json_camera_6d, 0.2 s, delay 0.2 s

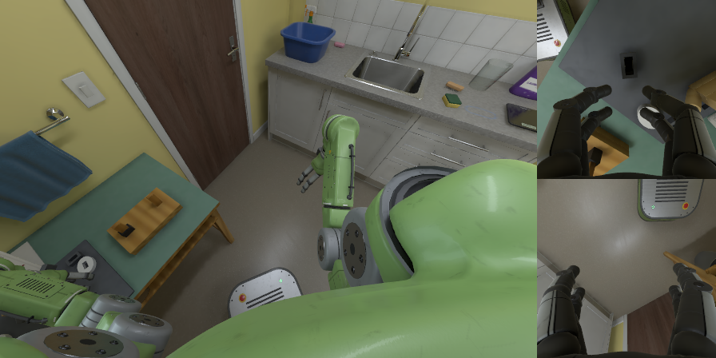R 195 6 700, 0 55 84, -93 30 -20, 126, tips 18 -74 147, 18 74 147, -18 74 147, -18 -74 147. L -656 366 617, 0 55 84, -99 12 -8, 42, tips 18 29 147, 18 -29 146, -18 -29 147, -18 29 146. Base. Camera 808, 0 -55 -84
{"right": {"position": [0.195, 0.006, 0.700], "rotation": [0.357, 0.782, -0.511, -0.934, 0.298, -0.196], "gripper": 0.126, "thumb": [0.018, -0.074, 0.147], "index": [0.018, 0.074, 0.147], "middle": [-0.018, 0.074, 0.147], "ring": [-0.018, -0.074, 0.147]}, "left": {"position": [-0.656, 0.366, 0.617], "rotation": [0.141, 0.830, -0.539, -0.990, 0.116, -0.080], "gripper": 0.042, "thumb": [0.018, 0.029, 0.147], "index": [0.018, -0.029, 0.146], "middle": [-0.018, -0.029, 0.147], "ring": [-0.018, 0.029, 0.146]}, "base": [0.000, 0.000, 0.000]}

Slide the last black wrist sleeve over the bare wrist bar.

{"right": {"position": [0.195, 0.006, 0.700], "rotation": [0.357, 0.782, -0.511, -0.934, 0.298, -0.197], "gripper": 0.126, "thumb": [0.018, -0.074, 0.147], "index": [0.018, 0.074, 0.147], "middle": [-0.018, 0.074, 0.147], "ring": [-0.018, -0.074, 0.147]}, "left": {"position": [-0.655, 0.412, 0.606], "rotation": [0.262, 0.808, -0.527, -0.965, 0.219, -0.144], "gripper": 0.042, "thumb": [0.018, 0.029, 0.147], "index": [0.018, -0.028, 0.146], "middle": [-0.018, -0.029, 0.147], "ring": [-0.018, 0.029, 0.146]}, "base": [0.000, 0.000, 0.000]}
